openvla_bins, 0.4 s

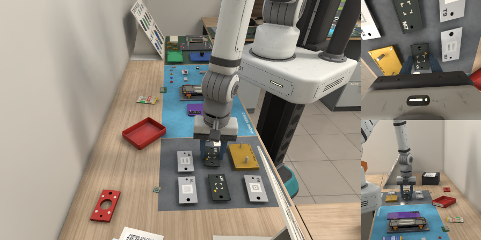R 92 98 639, 0 80 60, -100 -5 8, 43. Base. Camera 1261, 0 -80 -60

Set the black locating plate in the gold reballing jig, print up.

146 108 113 128 122 123 83 128 128 128
